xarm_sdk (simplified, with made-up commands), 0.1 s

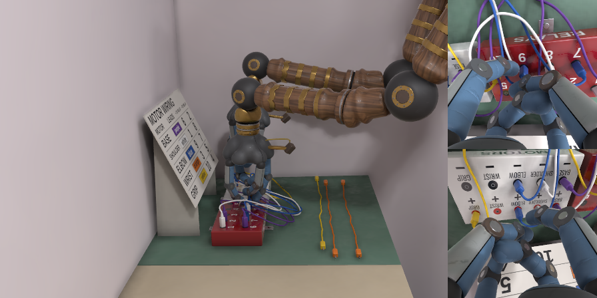R 708 -225 118, 18 18 -97, 68 69 26, 0, tips 0 8 165, 20 0 179, 0 -25 113, -20 0 178. L 675 -26 73, 4 -5 -100, -61 79 -7, 0, tips 0 -13 159, 20 0 179, 0 25 113, -20 0 178. Base. Camera 522 1474 600, 14 -96 -25, -99 -12 -6
right.set_servo_cartesian([708.4, -225.2, 118.4, 165.1, -0.1, 135.2])
right.set_gripper_position(0)
right.move_thumb(0.0, 8.2, 165.4)
right.move_index(20.1, -0.2, 178.7)
right.move_middle(0.0, -25.3, 112.6)
right.move_ring(-20.0, -0.4, 178.5)
left.set_servo_cartesian([674.5, -26.0, 72.7, -176.0, 0.0, -142.0])
left.set_gripper_position(0)
left.move_thumb(0.0, -13.1, 158.5)
left.move_index(19.9, 0.1, 179.4)
left.move_middle(0.0, 24.5, 112.6)
left.move_ring(-19.6, -0.3, 178.4)
base.move(0.0, 0.0, 0.0)

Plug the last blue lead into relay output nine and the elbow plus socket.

right.set_servo_cartesian([708.2, -224.8, 118.7, 165.2, -0.1, 135.2])
right.move_thumb(0.0, 9.3, 164.6)
right.move_index(19.7, 0.6, 178.9)
right.move_middle(0.0, -25.6, 113.5)
right.move_ring(-20.2, -0.3, 178.5)
left.set_servo_cartesian([669.5, -24.9, 106.6, -173.4, 0.0, -140.5])
left.set_gripper_position(2)
left.move_thumb(0.0, -11.4, 160.2)
left.move_index(20.2, 0.1, 179.7)
left.move_middle(0.0, 25.7, 112.9)
left.move_ring(-19.9, -0.3, 178.6)
